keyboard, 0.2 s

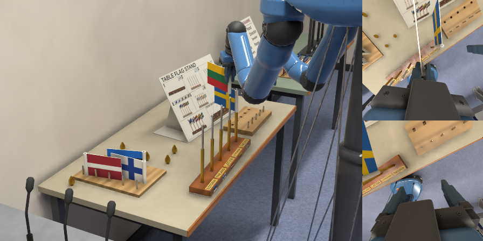R 380 832 2287, 0 100 0, 69 0 73, 94. L 195 738 2118, -7 97 25, 96 -1 29, 14. Base. Camera 1865, 0 40 92, 100 1 0

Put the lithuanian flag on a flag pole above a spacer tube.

L> d2 f2 s4 x14
